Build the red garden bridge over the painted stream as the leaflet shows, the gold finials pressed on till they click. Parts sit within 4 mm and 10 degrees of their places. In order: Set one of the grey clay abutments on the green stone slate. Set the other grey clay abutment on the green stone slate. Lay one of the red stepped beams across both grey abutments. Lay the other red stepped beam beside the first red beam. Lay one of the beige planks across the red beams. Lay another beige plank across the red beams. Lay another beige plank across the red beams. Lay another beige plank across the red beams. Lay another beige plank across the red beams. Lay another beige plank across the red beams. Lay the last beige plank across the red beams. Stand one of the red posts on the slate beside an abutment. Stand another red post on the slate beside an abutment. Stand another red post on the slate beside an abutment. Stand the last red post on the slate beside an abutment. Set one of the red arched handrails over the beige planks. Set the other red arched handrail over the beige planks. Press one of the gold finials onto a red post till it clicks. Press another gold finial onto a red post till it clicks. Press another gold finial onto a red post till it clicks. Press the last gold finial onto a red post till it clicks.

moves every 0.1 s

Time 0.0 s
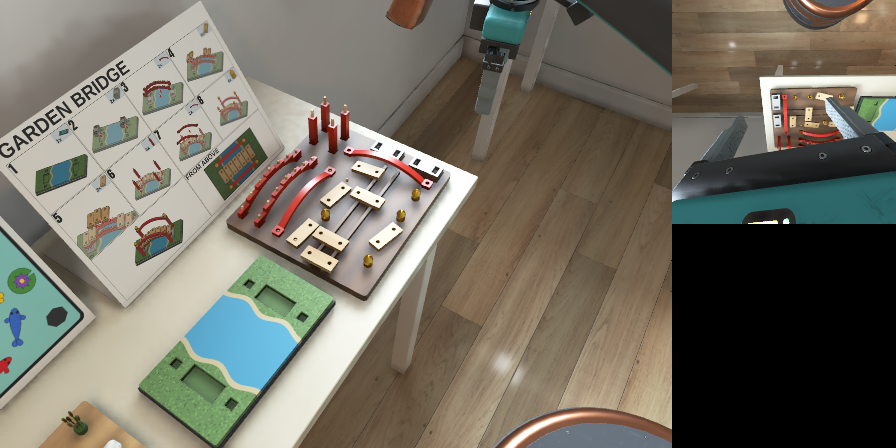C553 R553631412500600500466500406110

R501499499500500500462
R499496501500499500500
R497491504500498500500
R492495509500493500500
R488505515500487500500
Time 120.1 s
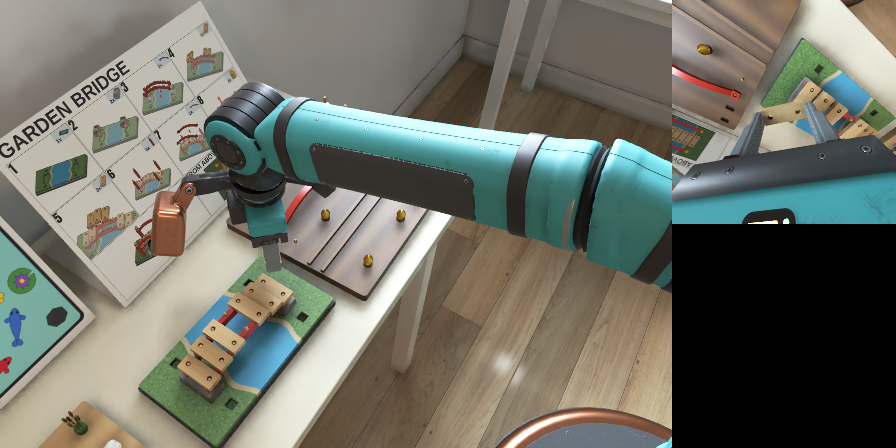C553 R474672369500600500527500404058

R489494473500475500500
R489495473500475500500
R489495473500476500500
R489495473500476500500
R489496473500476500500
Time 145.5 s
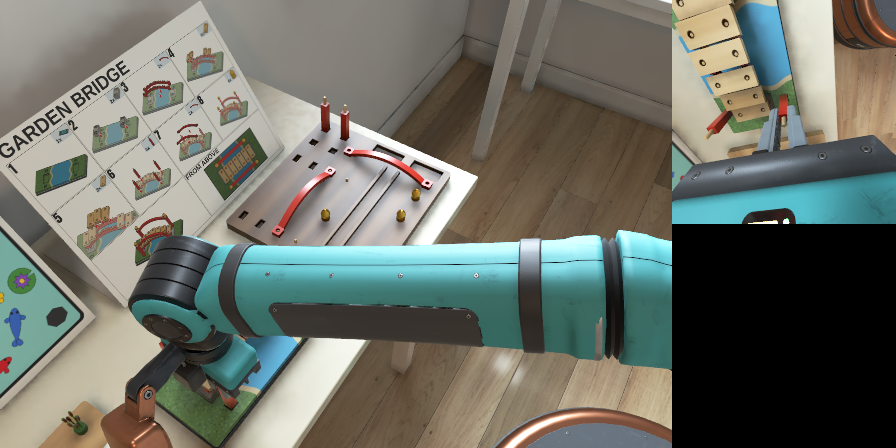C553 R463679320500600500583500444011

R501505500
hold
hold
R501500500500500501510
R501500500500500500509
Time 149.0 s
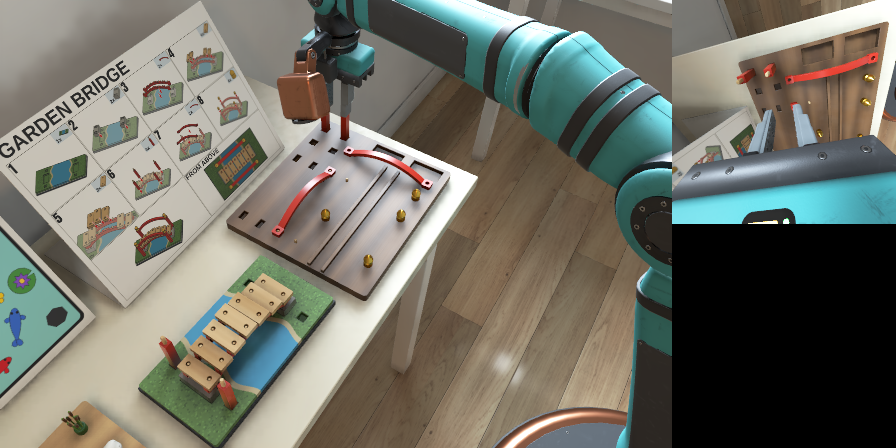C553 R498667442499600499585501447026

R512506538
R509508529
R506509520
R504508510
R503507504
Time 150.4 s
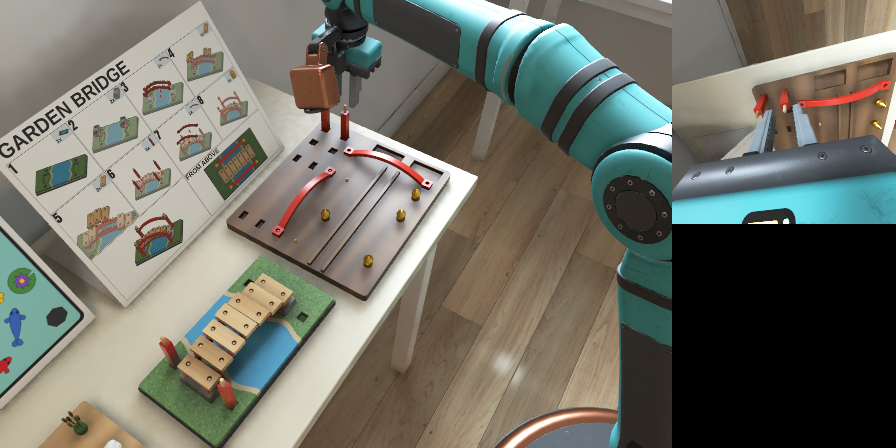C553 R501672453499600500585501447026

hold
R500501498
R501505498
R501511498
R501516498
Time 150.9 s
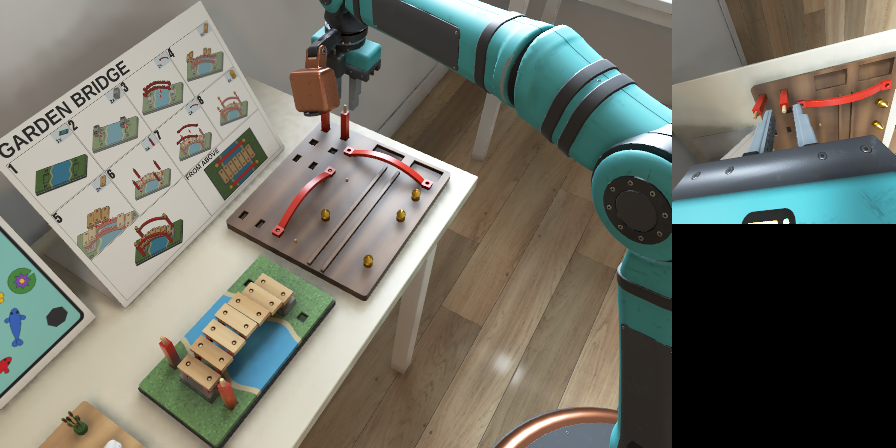C553 R501674452499600500585501447026

R501518499
R500519499
R500515499
R500510499
hold
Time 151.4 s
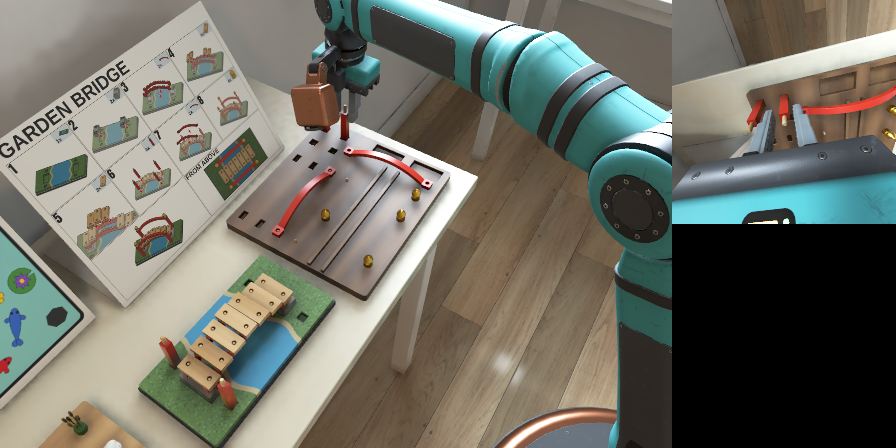C553 R501681452499600500585501447026

R501501498
hold
R501499499500499500474
hold
hold
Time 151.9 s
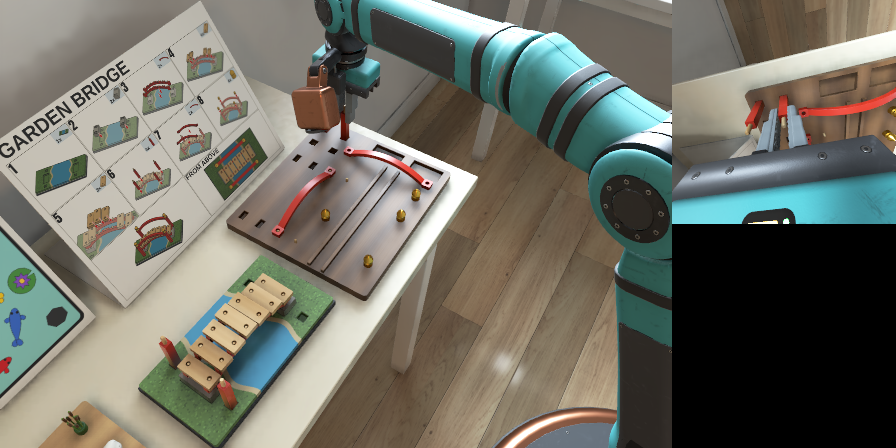C553 R501682452499600500585501448011

hold
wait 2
R500491499
R499483496
R494471485
R488466470
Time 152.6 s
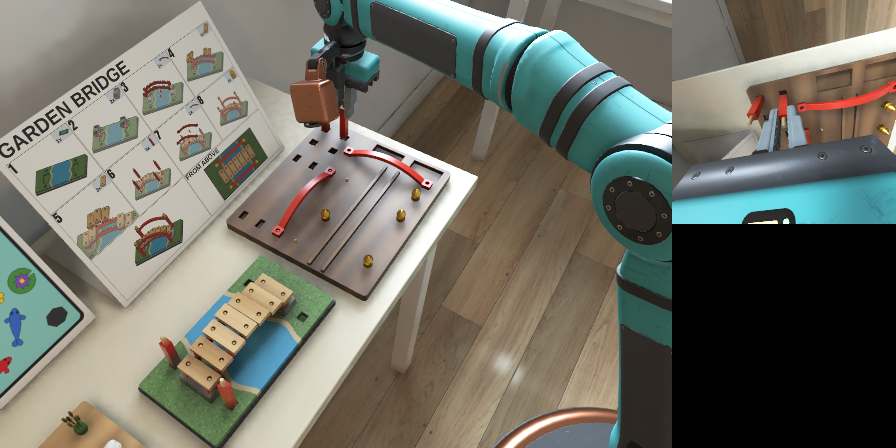C553 R500676450499600500585501448011

R480468454500501500500
R474475442500501500500
R471483435
R469489431500501500500
R469492430
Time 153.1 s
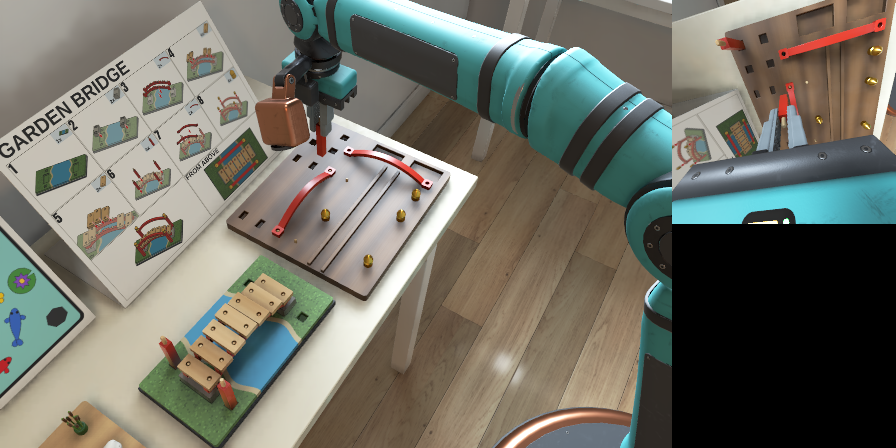C553 R490668426500600501585500447011

R469495430
R469496431499501501500
R469497431
R469498431499501501500
R470499431499501500500
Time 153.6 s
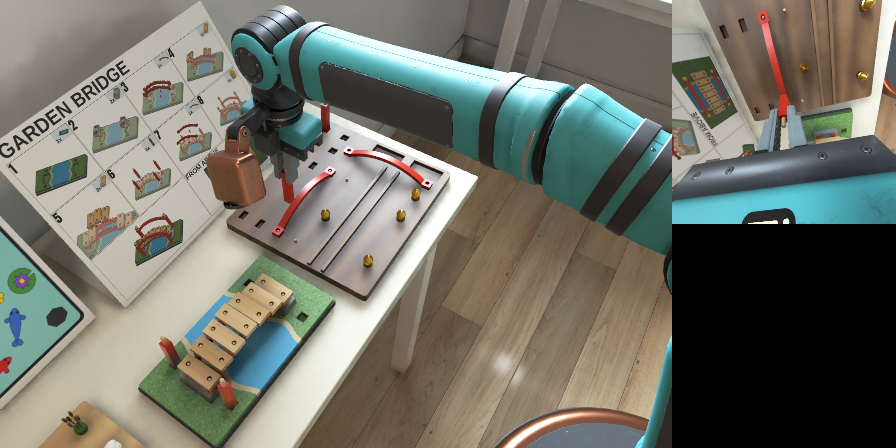C553 R477667398499600501584501446011

R471501433
R472504437499501500500
R475506443
R478508450
R483511460
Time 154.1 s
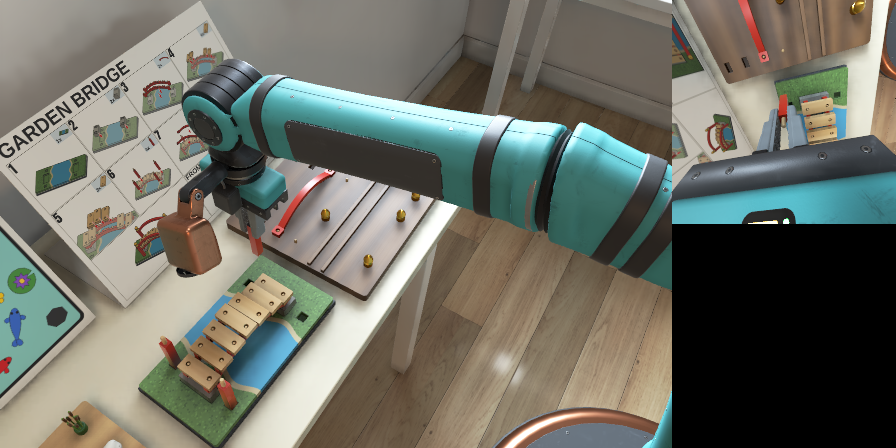C553 R467669374500600500583500445011

R487515469
R492516481500501500500
R496514490
R499510496
R500506499
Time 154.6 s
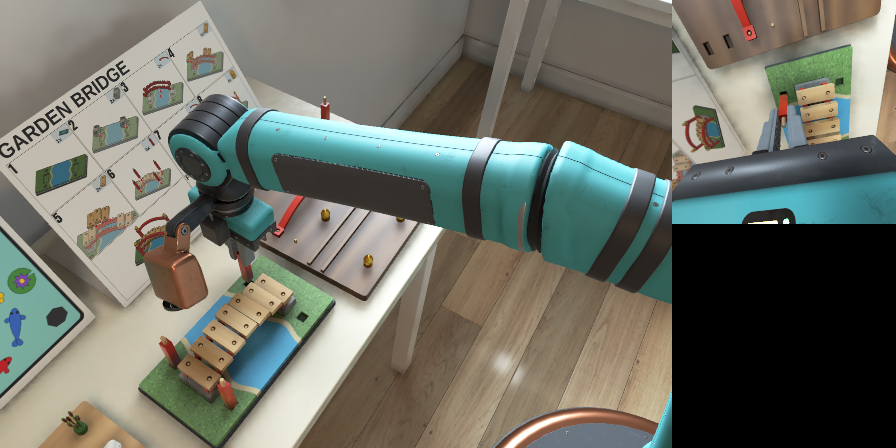C553 R464676368500600500583500444011

R501502499
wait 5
R501499500
hold
hold
R500501500
R500503500500499500500
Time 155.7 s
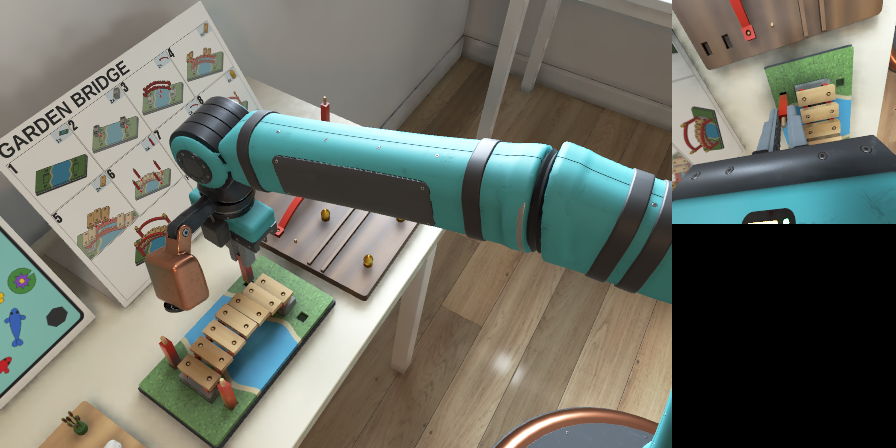C553 R464676368500600500583500444011

R500506500
R501507500
R501507500
R501507499
R500506499
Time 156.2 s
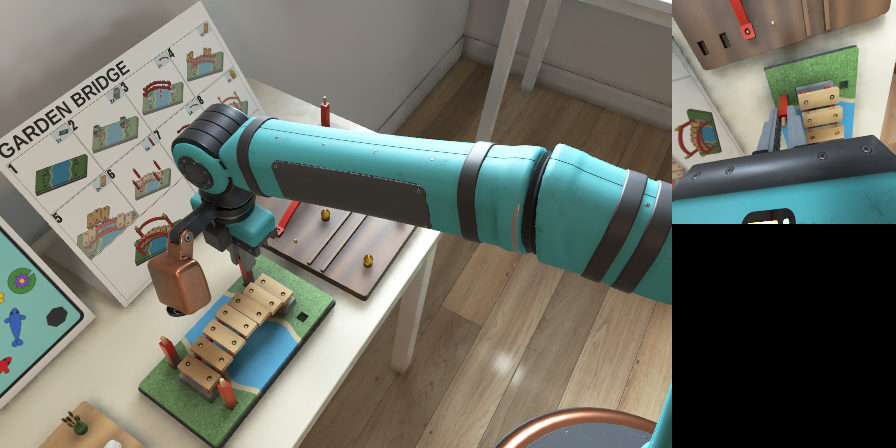C553 R464679368500600500583500445011

R501506499
hold
hold
hold
R501500500500500500510
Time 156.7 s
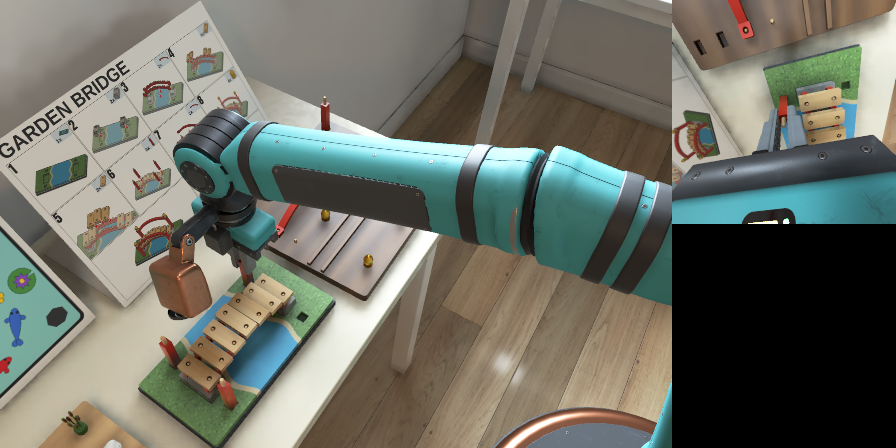C553 R464681368500600500583500445011

R501500500500500500509
hold
hold
R501494499
R501487499
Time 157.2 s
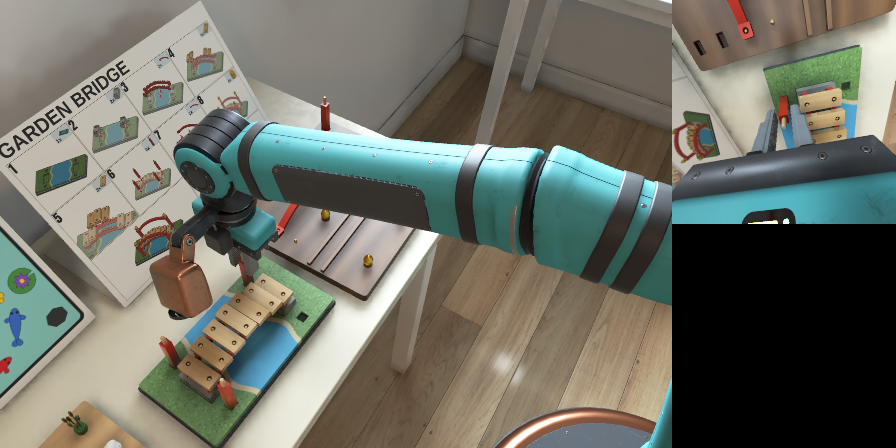C553 R464680368500600500583500445020

R502476504
R505464512
R509462527
R515468543
R519479556500499500500
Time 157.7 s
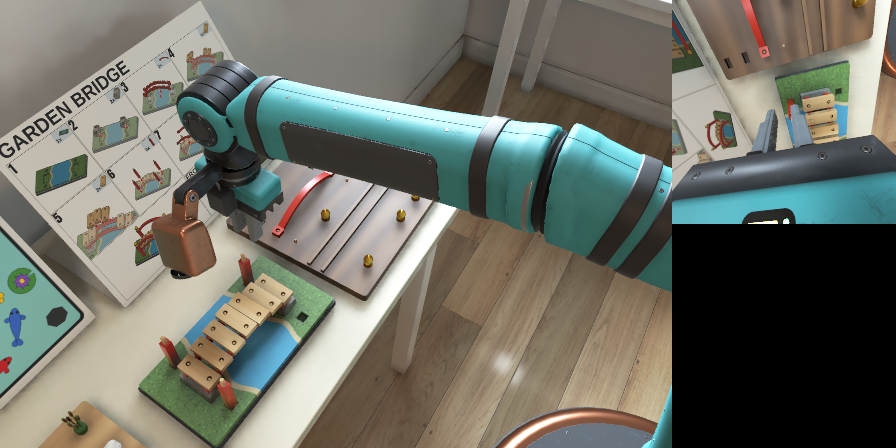C553 R467668378499600500583500445020

R522488564
R523492566500499500506
R523495567501499500500
R522497567
R522497567501499500500
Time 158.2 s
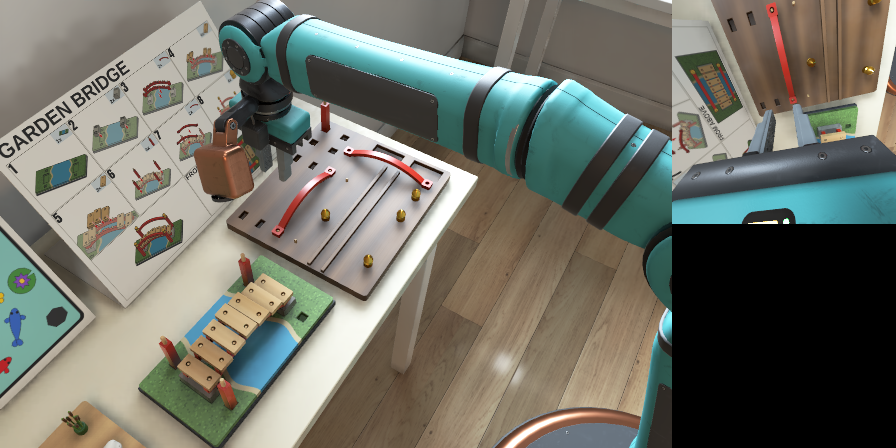C553 R475666405499600500584500446026

R522498567
R523498566
R523499566501499499500
R522499565
R521501563501499500500
